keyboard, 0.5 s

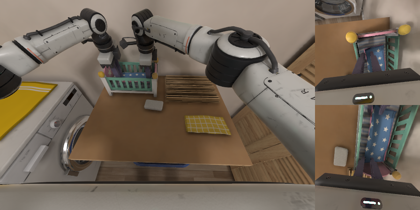R -46 361 477, 0 98 19, 3 -19 98, 22. L -208 360 482, 1 98 19, 3 -19 98, 22. Base. Head 0 52. Camera 463, 0 79 62, 100 0 0

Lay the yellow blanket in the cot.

R> r42 s8 i2 L> d1 r42 s8 i2
